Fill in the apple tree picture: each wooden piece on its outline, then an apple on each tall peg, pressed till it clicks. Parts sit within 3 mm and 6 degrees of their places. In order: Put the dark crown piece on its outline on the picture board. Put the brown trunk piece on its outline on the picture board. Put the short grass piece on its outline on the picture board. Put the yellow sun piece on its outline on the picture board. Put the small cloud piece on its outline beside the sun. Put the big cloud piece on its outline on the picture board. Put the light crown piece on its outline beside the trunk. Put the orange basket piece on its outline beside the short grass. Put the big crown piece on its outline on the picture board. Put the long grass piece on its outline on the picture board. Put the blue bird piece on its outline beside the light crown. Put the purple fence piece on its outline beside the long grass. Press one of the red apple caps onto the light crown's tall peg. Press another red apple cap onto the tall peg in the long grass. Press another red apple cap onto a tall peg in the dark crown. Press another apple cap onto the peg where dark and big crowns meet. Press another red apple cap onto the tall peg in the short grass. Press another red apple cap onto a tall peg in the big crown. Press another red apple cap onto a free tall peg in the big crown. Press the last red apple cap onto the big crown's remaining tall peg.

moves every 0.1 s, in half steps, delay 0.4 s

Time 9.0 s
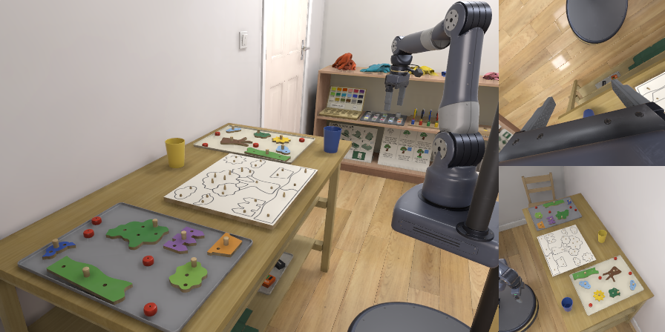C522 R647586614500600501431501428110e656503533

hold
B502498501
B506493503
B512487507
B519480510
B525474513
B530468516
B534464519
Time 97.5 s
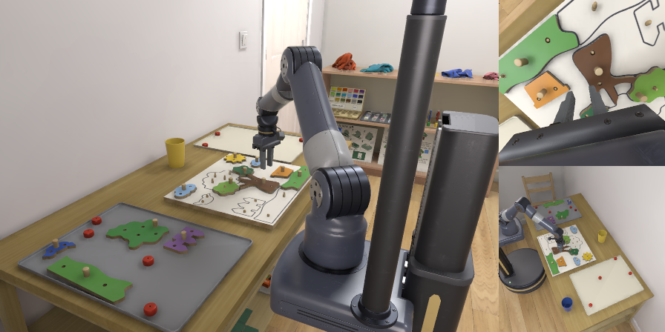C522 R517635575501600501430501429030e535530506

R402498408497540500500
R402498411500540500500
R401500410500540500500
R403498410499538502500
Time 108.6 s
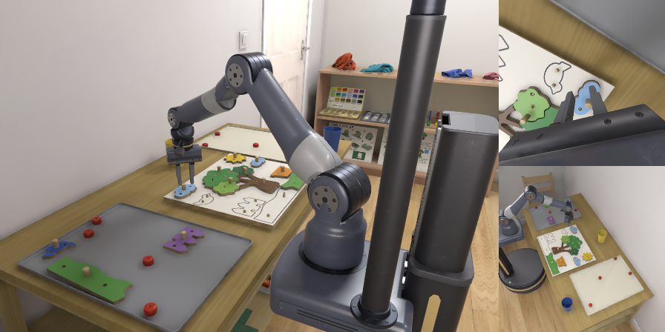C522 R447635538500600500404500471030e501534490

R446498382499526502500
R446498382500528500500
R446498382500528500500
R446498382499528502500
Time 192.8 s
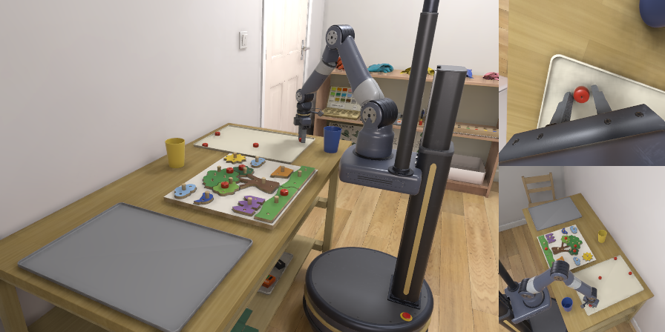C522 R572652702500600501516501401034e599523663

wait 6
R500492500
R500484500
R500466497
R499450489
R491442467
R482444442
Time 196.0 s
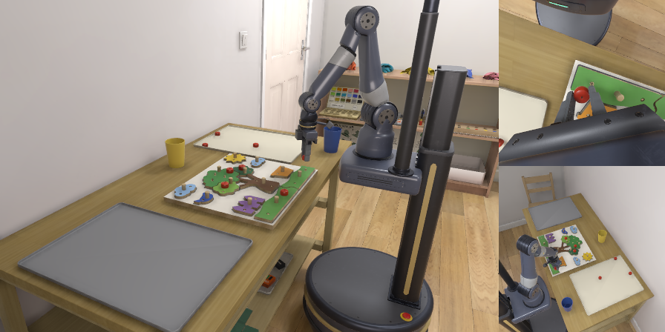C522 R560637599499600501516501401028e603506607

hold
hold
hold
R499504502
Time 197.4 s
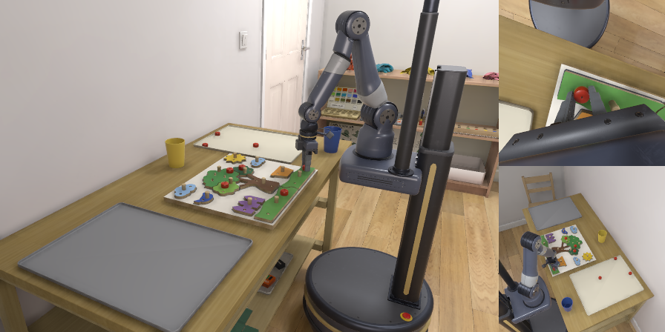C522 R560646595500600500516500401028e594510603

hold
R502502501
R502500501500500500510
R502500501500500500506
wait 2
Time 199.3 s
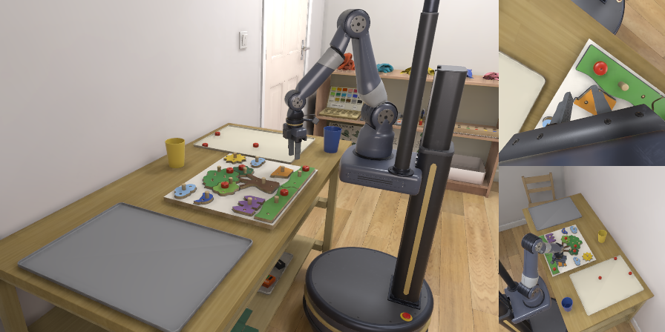C522 R546635606504600502544500410038e594509609

R398502582511434496500
R395502583512432497500
R396500581513434500500
R396500581513434500500
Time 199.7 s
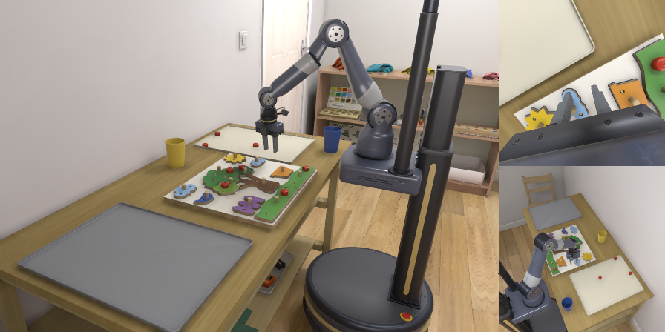C522 R524635624509599512581500442038e579518615

R398500582513434503500
R396500581512434504500
R396500581513434506500
R396500581512434507500
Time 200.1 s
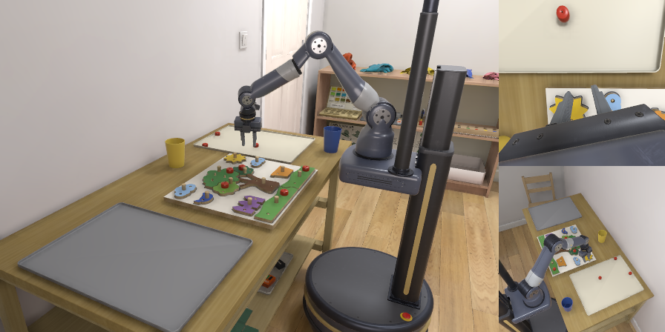C522 R501635642503597523599500487038e567529620

R396502581511432509500
R395508580510434510500
R405524570508442512500
R421536560507450511500
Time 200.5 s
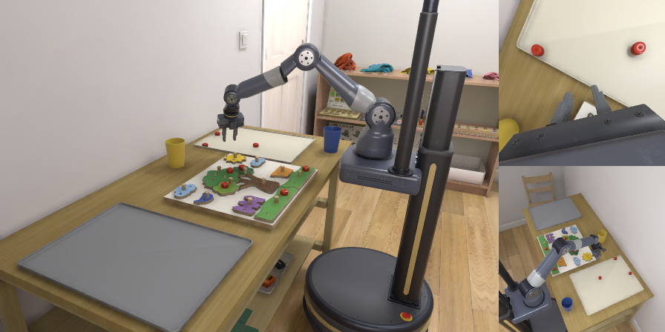C522 R479636660489595530593500536038e559541627

R449532538504466508500
R473520517502482507500
R489508504502492504500
hold
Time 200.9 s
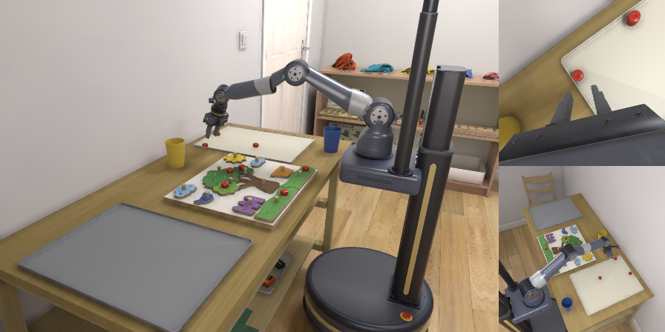C522 R457638677470591527567500574038e552559637

hold
hold
R501504498
R503510500
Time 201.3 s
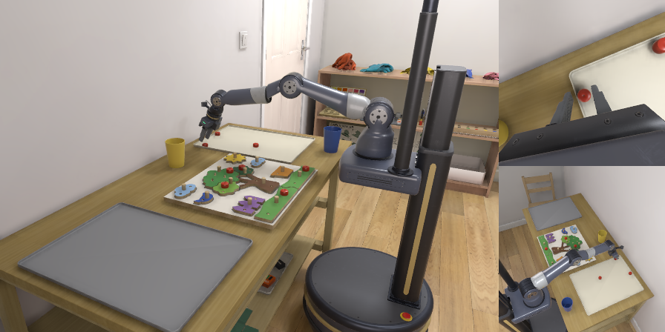C522 R449643682463590524553500585038e549571642

R503516500
R503518500
R503518500
R503514500
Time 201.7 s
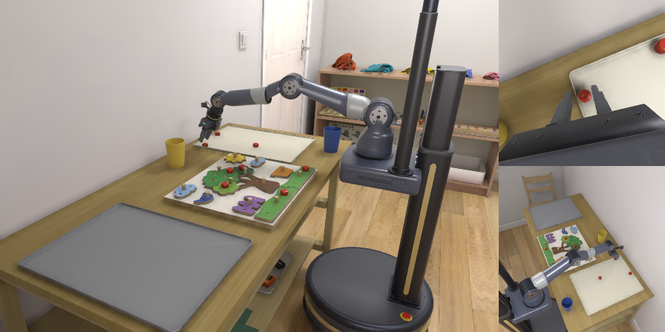C522 R449644682462590524553500585038e549571642

R503508500
hold
hold
R503498500499500502462
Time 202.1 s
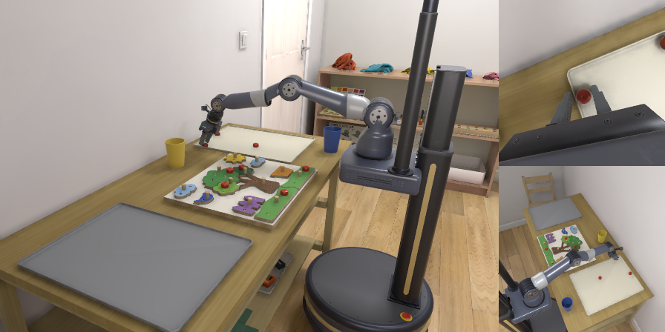C522 R449648682462590524553500585038e549573642

hold
hold
hold
hold
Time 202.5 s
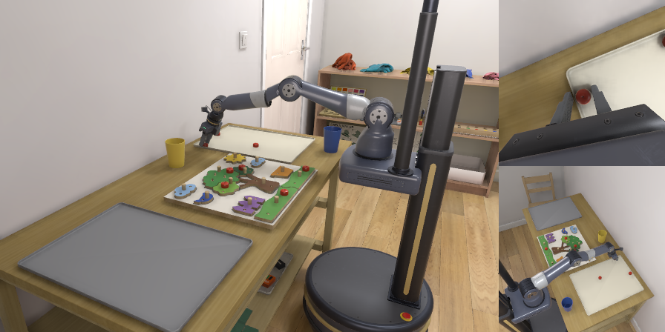C522 R449649682462590524553500585037e549573642

hold
R502492501
R502482501
R503464497
R505450491
R509440469
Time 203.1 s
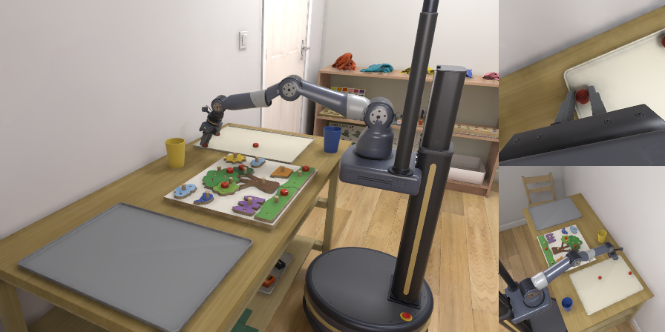C522 R450649682462589523553501585028e549573642

R518444445
R526454416
R532470393
R536484382
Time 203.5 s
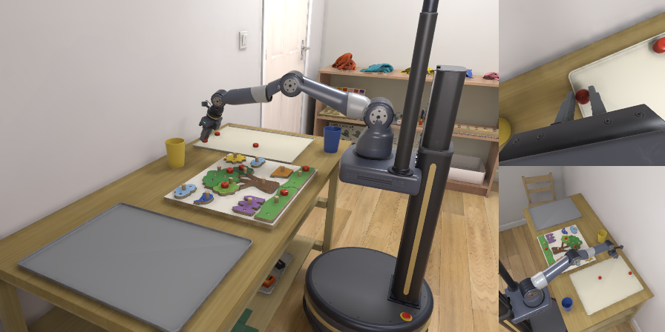C522 R450641681462589523553501585028e550568641

R536494382
R536498382
R535500380
R537498381
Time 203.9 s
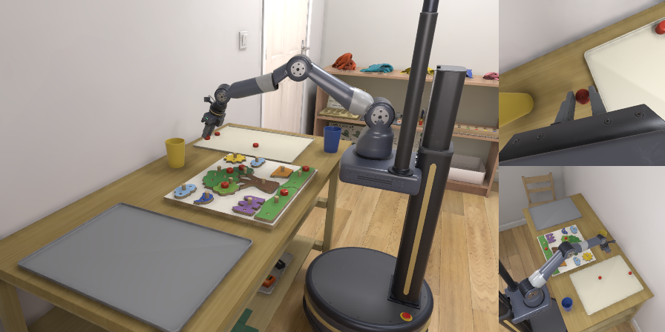C522 R455633661461589523553501585028e554551632

R537498381
R535498380
R535498380
R537498381
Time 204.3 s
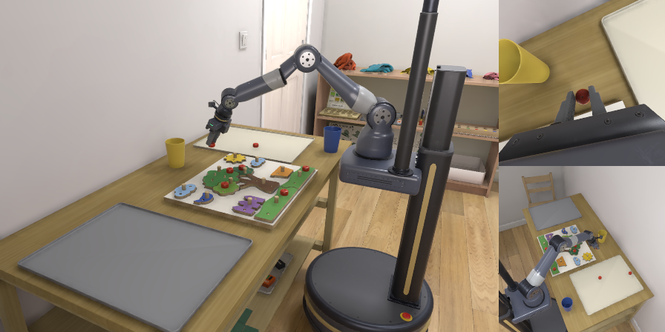C522 R463633631462589523553501585028e559538615

R537498384
R536500385
R531506397
R524518419
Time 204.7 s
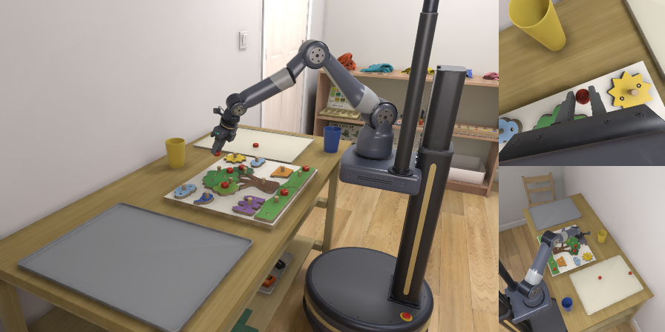C522 R470633608462589523553501585028e562535605

R517530447
R509526476
R503516493
hold
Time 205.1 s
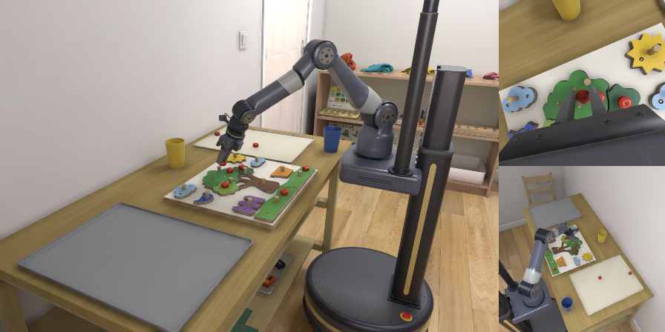C522 R477634584462589523553501585028e566533593

R502500501
hold
hold
hold
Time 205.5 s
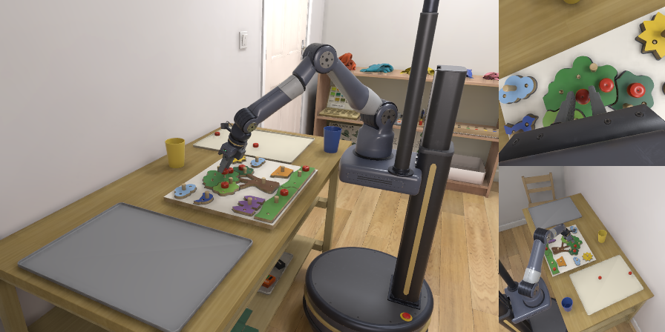C522 R478639579462590523553501585028e565536589

hold
hold
R503498503
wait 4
R502502501
R502506501
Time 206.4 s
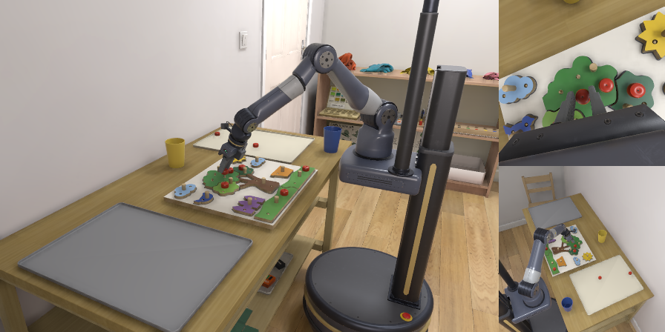C522 R478639579462590523553501585028e565536589

R502510501
R503510500
R503510500
R502508501
R502510501
R502510501
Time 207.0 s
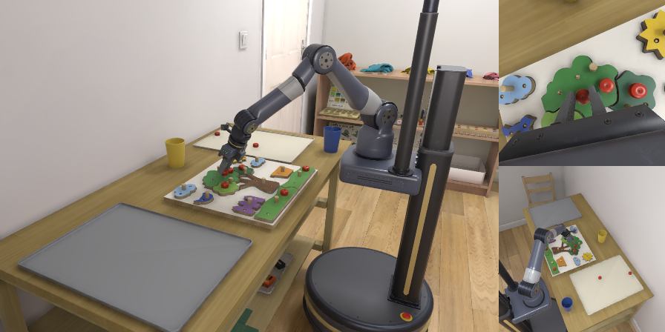C522 R478641579462590523553501585028e564537589

R503508503
hold
R503508503
hold
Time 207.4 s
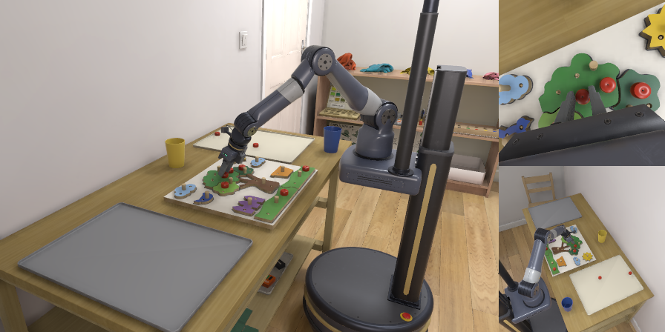C522 R478643579462590523553501585028e563538588

hold
R503510503
R503514503
R502516504
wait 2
R503508503
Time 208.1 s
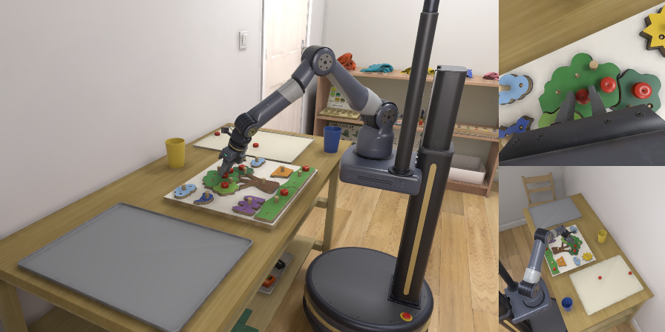C522 R478643579461589523553502585028e563538588

R503500503
hold
R503498503498500499510
R503498503500500500506
R503498503501500498500
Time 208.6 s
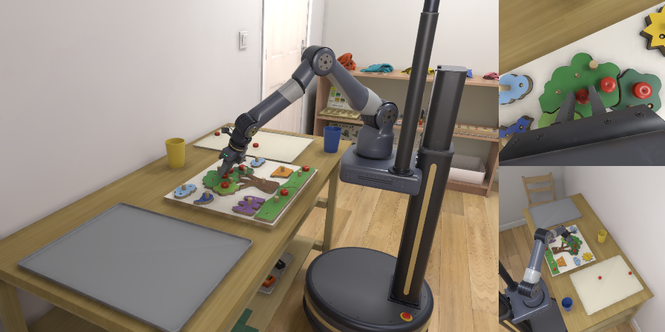C522 R478643579461589522553502585028e564538588

R502498501
hold
R502492501
R502482501
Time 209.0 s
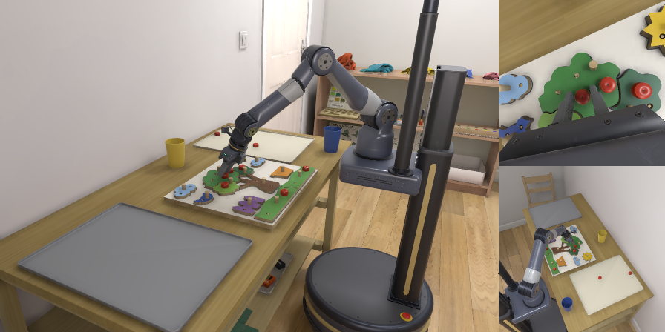C522 R478643579461589522553502585034e564538588

R501468506
R500460516500500500504
R497466542502502501500
R495480570500504503500
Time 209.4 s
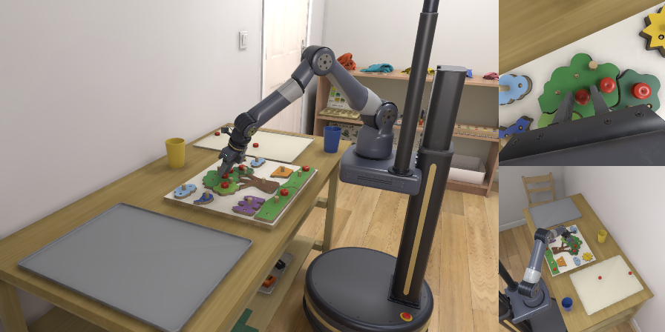C522 R478643579462590522553501585034e564538588

R490490602500504503500
R489496622503504503500
R488498629503506503500
R488498629502506504500
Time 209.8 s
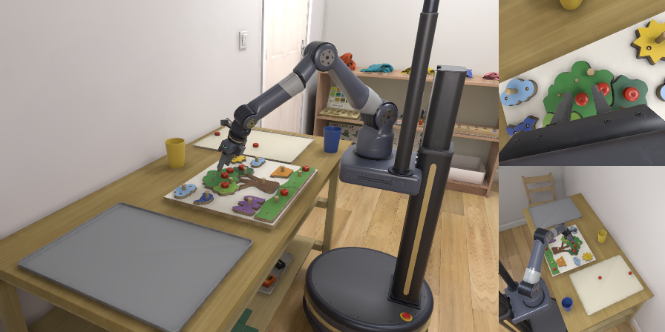C522 R478636583462589523553501585038e566534591

R490498628502504504500
R490498628505504504500
R488498626505506504500
R488498626502506504500
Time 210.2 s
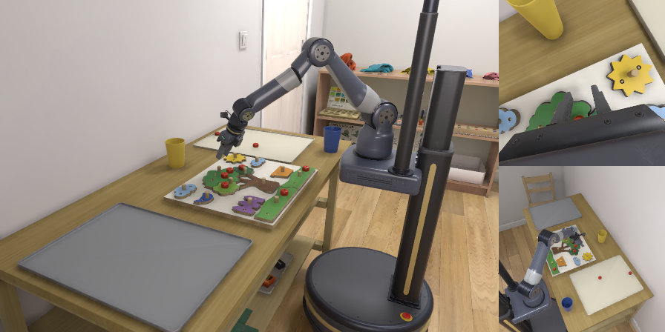C522 R475635608461588525556501583038e565532603

R488498629502506504500
R490498628503504503500
R488498626505504504500
R488498629505506504500
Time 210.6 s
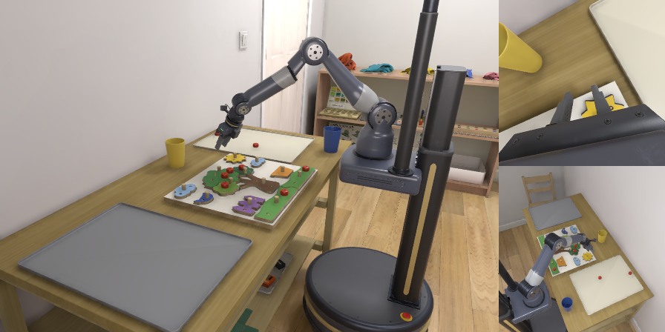C522 R472635636460587529559501580038e563533616

R488498626502506504500
R487498628502506504500
R488498626503504503500
R488500629505504504500
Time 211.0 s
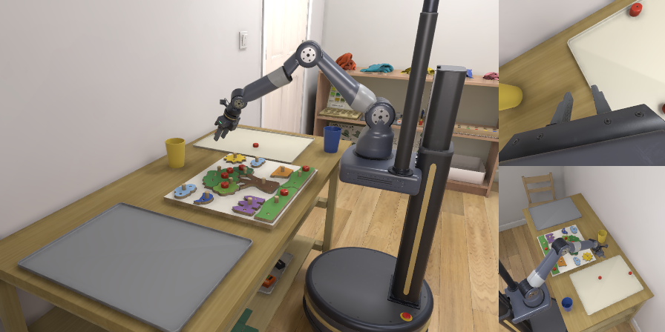C522 R469635664459585532562501578038e562538629

R488504626505506504500
R488510624505506504500
R489522612502504504500
R493534592502504504500
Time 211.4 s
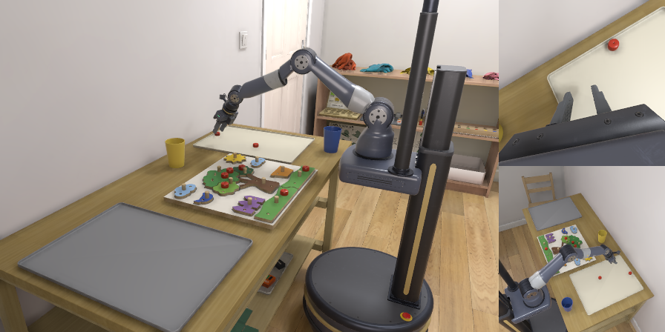C522 R466635692459584535565501576038e560547643

R495530560
R497518529
R500506510
hold
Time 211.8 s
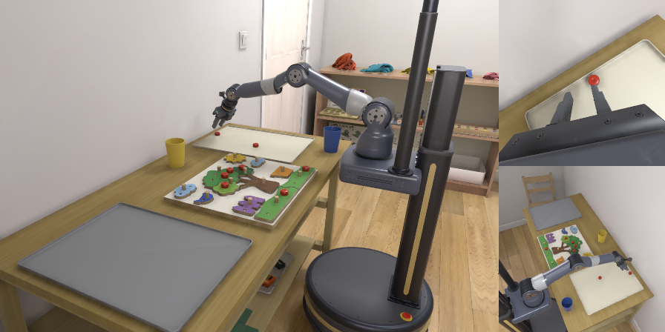C522 R463638719458582538568500573038e558564656

hold
R501496498
hold
hold
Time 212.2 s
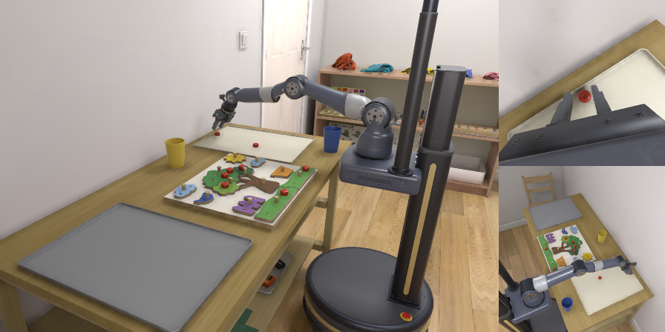C522 R462643727458582539569501573038e557575660

R501498498
R500498497
hold
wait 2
R503504500
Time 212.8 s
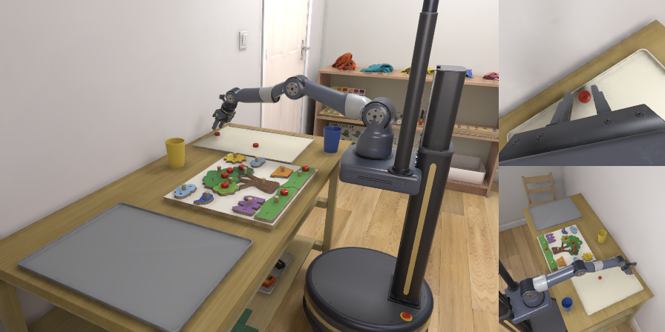C522 R462643727458582540569500573038e557575660

R504512498
R504522498
R503526500503500500500
R503524500
R503518497500500500500
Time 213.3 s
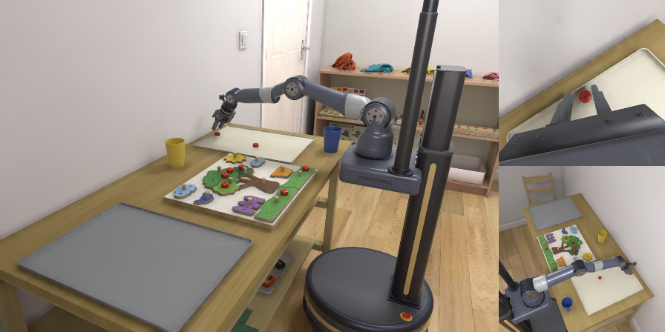C522 R462644727458582540569500573038e557576660

R503510500
R503504500
hold
hold
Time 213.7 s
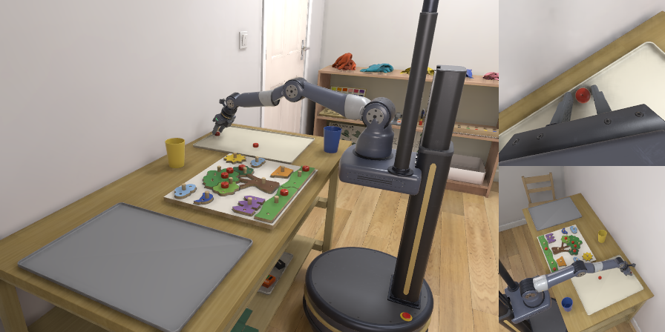C522 R462649727458581540569500572038e556578660

R501498498500500500462
hold
hold
hold
hold
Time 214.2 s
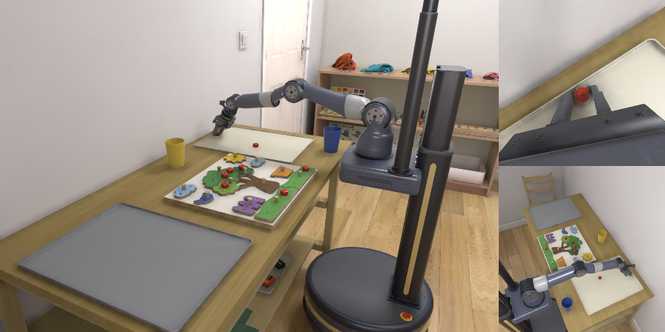C522 R463650727458581540569500572038e556579660

hold
hold
hold
R504498501
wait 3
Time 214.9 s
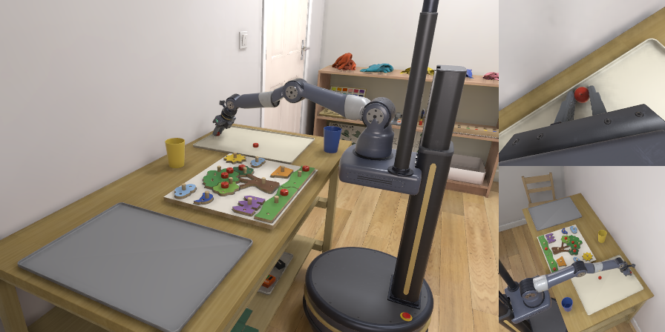C522 R462650727458581540569500572028e556579660

R501490498
R501480498
R501462496
R503448487
R503440461500504500500
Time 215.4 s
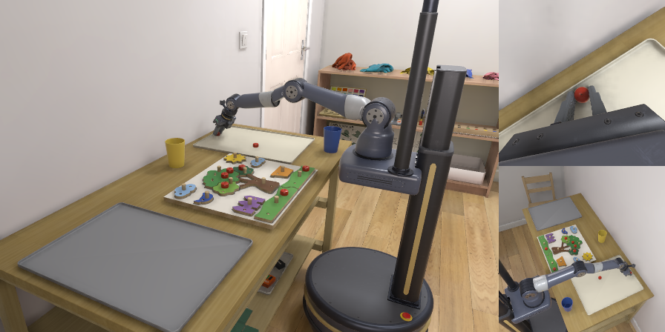C522 R463650727458581540569500572028e556579660

R505442433500506500500
R505458401500508500500
R507472380500508500500
R507488373500508500500
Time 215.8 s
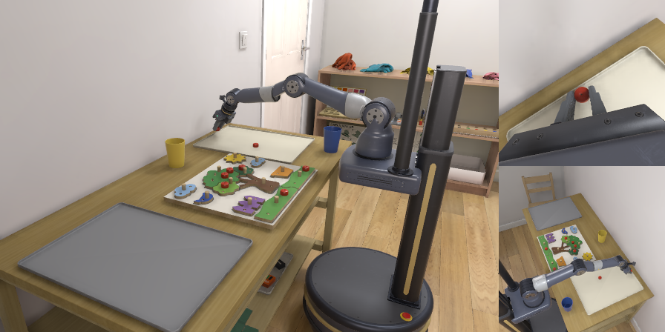C522 R463642725458581540569500572028e557573659

R507496370498510499500
R507498367498510499500
R506498371500510500500
R507498370500510500500
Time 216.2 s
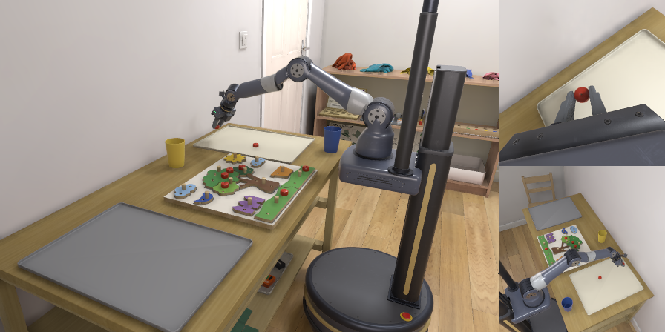C522 R463634703460581543573500568028e558554648

R507500373498510499500
R507498370498510499500
R507498373500510500500
R507498370500510500500
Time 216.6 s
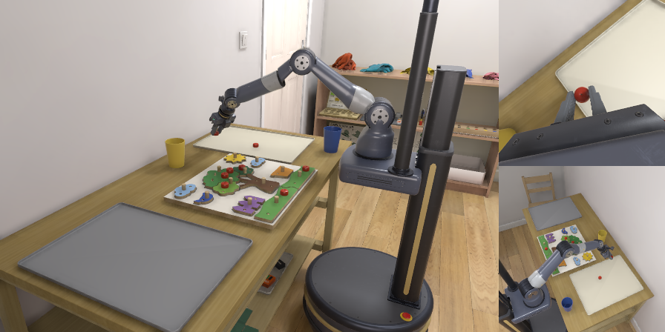C522 R464634674463581545578500563028e558545632

R507498373500510500500
R506498371497508500500
R506498371497508500500
R507498370500510500500
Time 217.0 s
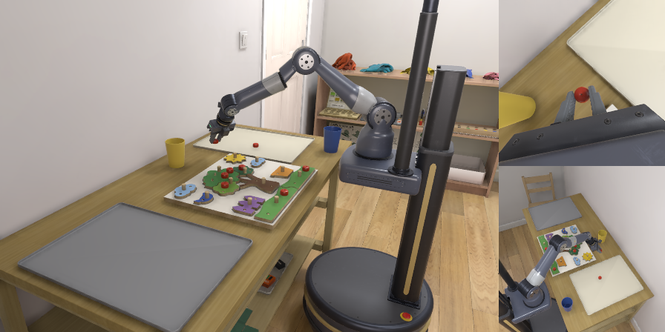C522 R466634645467581548582500557028e557542617

R509498371500510500500
R507498370500510500500
R507500373500510500500
R505502376500508500500
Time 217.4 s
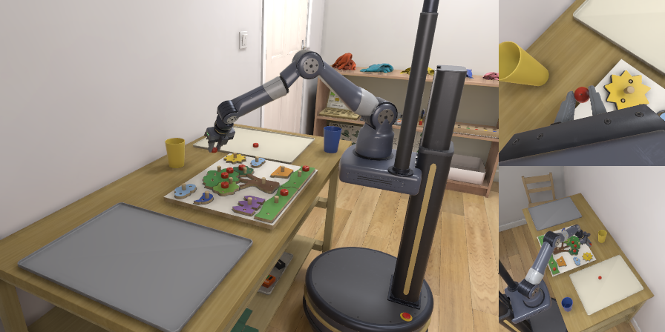C522 R466634617470582549586501551028e557543602

R505504389499508502500
R506516415
R505528445498504499500
R503528474
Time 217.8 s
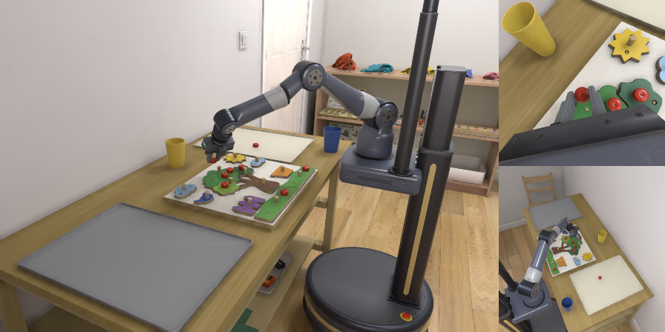C522 R468634588474582552590500544028e556551586

R501520493
R502508501
hold
hold
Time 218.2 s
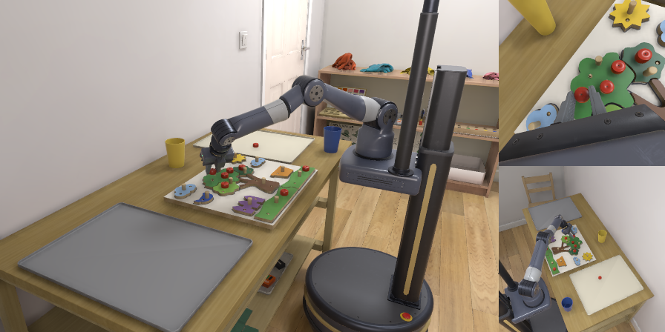C522 R468638572477582552592500540028e555562576

hold
hold
R502498504
hold
hold
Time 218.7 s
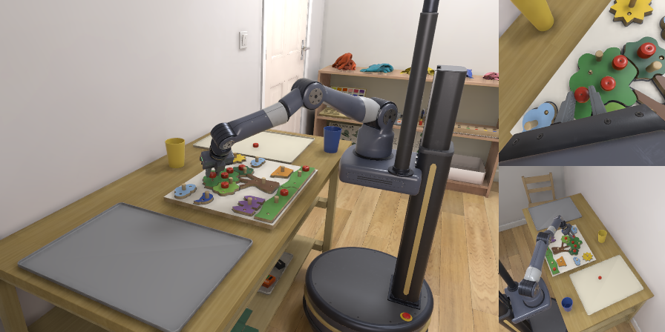C522 R468640571477582552591500540028e554565575

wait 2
R502502501
R502506501
R503508500
R503510500
R502510501
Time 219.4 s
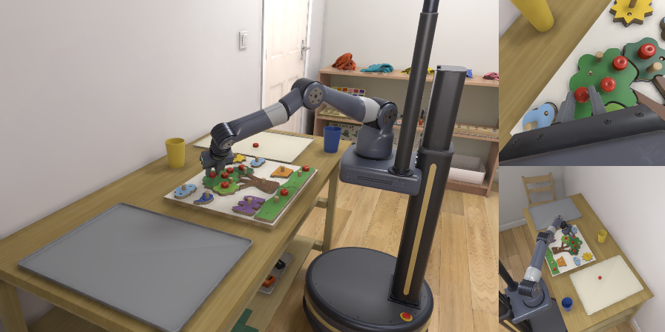C522 R468641572477582552591500540028e554565576

R502510501
R503510503
R503510503
R503512503
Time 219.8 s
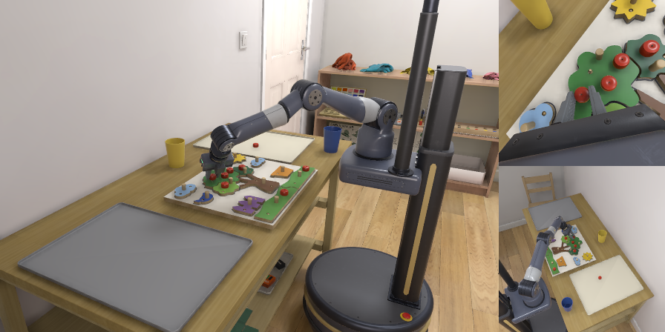C522 R468643572477582552591500541028e554566575

R503516503500500500500
R503518503
hold
hold
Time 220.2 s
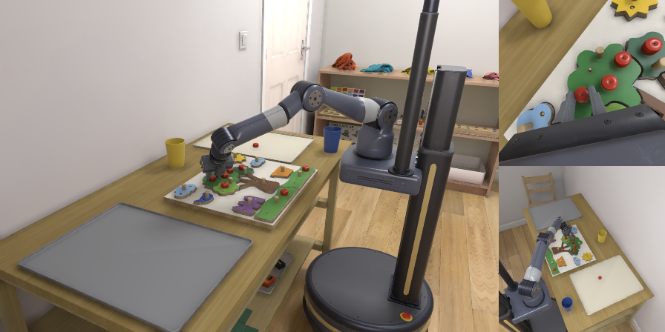C522 R468644572476582552591501541028e554567575

R502508504
R502500504
hold
R500498503500500500510
